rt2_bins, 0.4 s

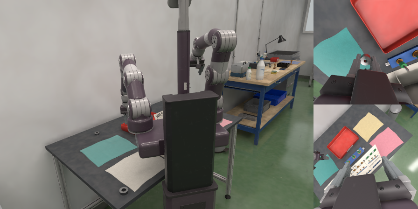R 350 -189 468, 54 0 -84, 0 -100 0, 94. L 470 229 131, 0 0 -100, -13 -99 0, 30. Base. Camera -941 288 761, 92 -17 -34, -20 -98 -4

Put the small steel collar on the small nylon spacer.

0 128 128 128 128 128 128 0 108 71 132 129 128 82 186 128 128 128
